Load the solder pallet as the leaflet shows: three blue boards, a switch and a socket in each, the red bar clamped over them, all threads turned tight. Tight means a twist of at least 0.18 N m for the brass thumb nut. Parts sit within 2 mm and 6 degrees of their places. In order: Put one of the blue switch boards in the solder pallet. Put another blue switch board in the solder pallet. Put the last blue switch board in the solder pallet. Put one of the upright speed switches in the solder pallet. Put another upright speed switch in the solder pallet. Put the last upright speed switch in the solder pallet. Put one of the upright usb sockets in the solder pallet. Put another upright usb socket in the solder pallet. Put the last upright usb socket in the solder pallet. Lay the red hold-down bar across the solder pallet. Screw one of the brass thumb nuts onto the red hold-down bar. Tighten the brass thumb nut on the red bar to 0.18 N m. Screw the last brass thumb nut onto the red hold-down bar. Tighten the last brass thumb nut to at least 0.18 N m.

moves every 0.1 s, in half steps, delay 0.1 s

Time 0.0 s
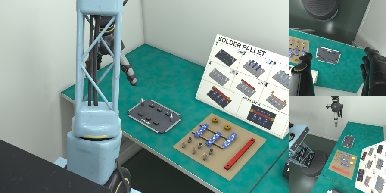C538 R457687529500600501413500550153t500408676i530590678m500590678r470590678e475556433

hold
Ri500503499r500503499
Ri500513494r500513494
Ri500520490r500520490
Ri500527483r500527483
Ri500521485r500521485
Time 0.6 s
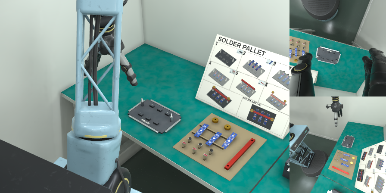C538 R457687529500600501413500550153t500408676i530606671m500590678r470606671e475556433

Ri500514489r500514489
Ri500507494r500507494
hold
hold
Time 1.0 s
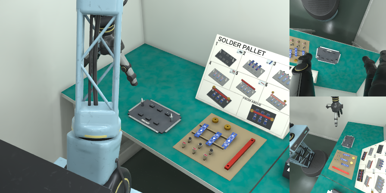C538 R457687529500600501413500550153t500407676i530624657m500590678r470624657e475556433

R504504498t500504500m500497500
R510508499t500507500m500493500
R524518498t500510500m500490500
R538528497500502500500t500510499m500490499
R551536494t500509499m500490499
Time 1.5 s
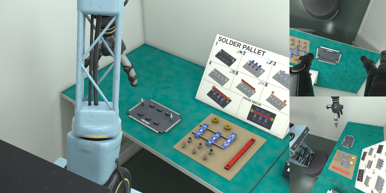C538 R460689529500600500413500550142t500416676i530624657m500581679r470624657e477556434

R555538492502504502500t500508500m500490500
R555538492t500507500m500490500
R555538492t500506500m500489500
R555538494500502500500t500507500m500489500
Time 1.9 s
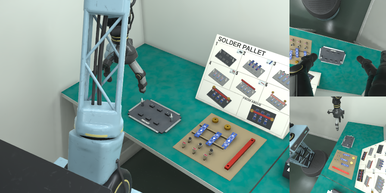C538 R471697527499600501414499552119t500426676i530624657m500568678r470624657e482558436

R557538492500504500500t500507500m500489500
R557538492t500508499m500489500
R557540492500502500500t500508499m500489500
R555540494500502500500t500509500m500489498
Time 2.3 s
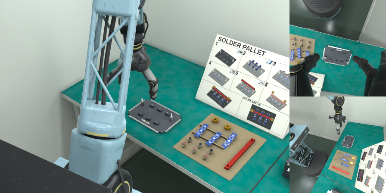C538 R480703526499600501415499553101t500433676i530624657m500556678r470624657e485560438

R555538494502502500500t500509500m500488492
R557538492502502500500t500510500m500488487
R557538492502504500500t500509500m500489485
R557538494t500509499m500491490
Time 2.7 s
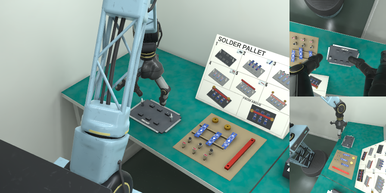C538 R493712525498600501416498554071t500444676i530624657m500538668r470624657e493564441

R555538494500502500500t500510495m500491495
R555538494500502500500t500511490m500490499
R557538492t500511486m500489500
R555538492502502500500t500510487m500495500
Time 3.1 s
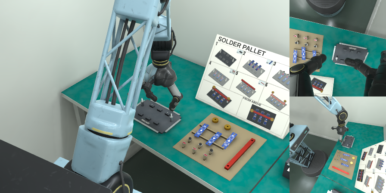C538 R503719524498600501417498556050t500455671i530624657m500528660r470624657e498567444

R555538492502502500500t500510491m500496499
R555540494500504500500t500508496m500498500
R557540492500504500500t500506499m500498500
R555540492t500505500
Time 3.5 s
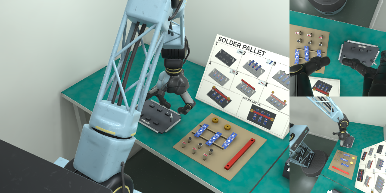C538 R514727523498600502418497557031t500468657i530624657m500521660r470624657e505571446

R555538492502502500500t500506501
R555538494
R555538494500502500500t500505500
R557538494500504500500t500501499i500499501m500497498r500499501
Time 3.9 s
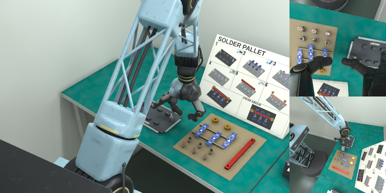C538 R525735521497600502419497558023t500474658i530624657m500521660r470624657e513577448

R555538494t500504498i500494505m500491496r500494505
R549538494502502500500t500499500i500501500m500501500r500501500
R539538493t500501501
R524528496m500505502
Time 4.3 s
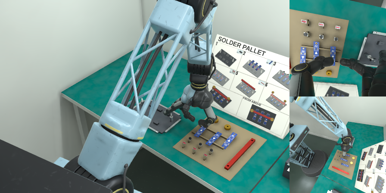C538 R536743520497600502420496560016t500477657i530622659m500516658r470622659e520583450

R512518499
R502508500
hold
hold
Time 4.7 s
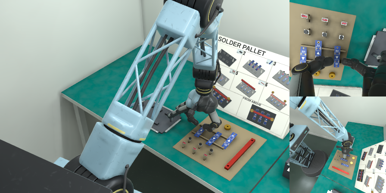C538 R539747520497600503420496560020t500477658i530625657m500520660r470625657e523586451

hold
R500500500
R500504500
R500510500
R502512500
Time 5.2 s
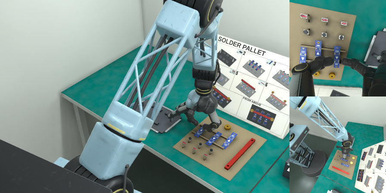C538 R539748520497600503420496560020t500477658i530625657m500520660r470625657e523586452

R502512500500502500500
R502512500
R500512500
R500512502
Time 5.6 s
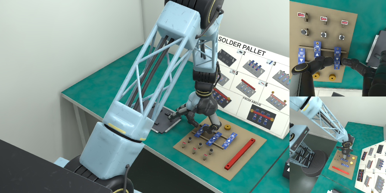C538 R539750520497600503421496561020t500477658i530625657m500520660r470625657e524588453

R500512500
R500512500
R500510500
R500506500
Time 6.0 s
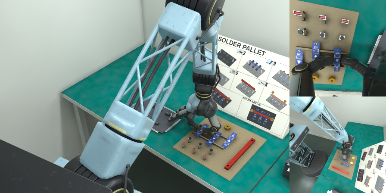C538 R539753520497600503421496561020t500477658i530625657m500520660r470625657e525589454

hold
hold
Rt500502500m500499501
Rt500506500m500496501
Rm500495500
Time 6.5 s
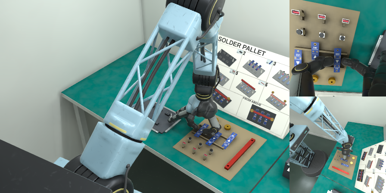C538 R539753520497600503421496561019t500478658i530625657m500520660r470625657e525590454

Rt500505500m500494500
Rt500504500m500494500
Rt500500499i500498502m500497499r500498502
Rt500501498i500493505m500497498r500493505
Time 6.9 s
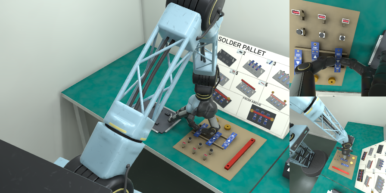C538 R539753520497600503421496561010t500482659i530625657m500515661r470625657e525589454

Ri500493506r500493506
Rt500503498i500492506m500496498r500492506
Ri500494505r500494505
Rt500500501i500507494m500501501r500507494
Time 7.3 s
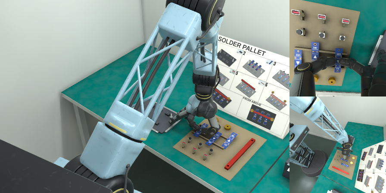C538 R539753520497600503421496561007t500483657i530618663m500513659r470618663e525590454

Rt500503501m500498501
Rt500504501m500496501
Rt500505500
Rt500504500m500496500
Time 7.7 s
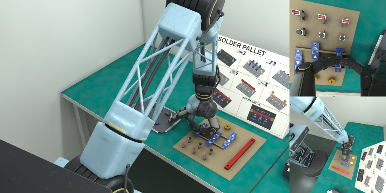C538 R539753520497600503421496561002t500486658i530623658m500510660r470623658e525590454

Rt500504500
Rt500501499i500498502m500497498r500498502
R500504500t500501499i500494505m500496498r500494505
R500506500i500493506r500493506
